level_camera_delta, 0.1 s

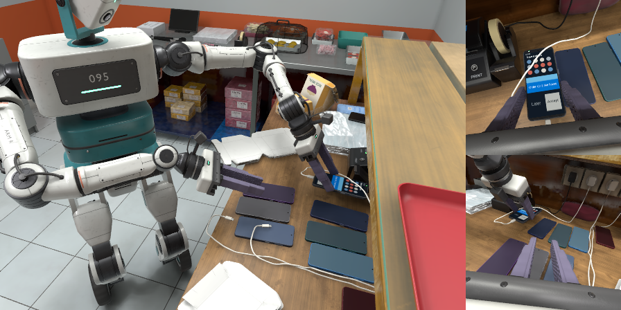R 76 563 651, 93 36 2, 2 0 -100, 30. L 310 616 746, 54 81 -23, -40 0 -92, 73. Camera 1452, 1 58 82, 100 -1 0

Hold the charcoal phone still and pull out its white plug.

R500500500 L469477480500488500490
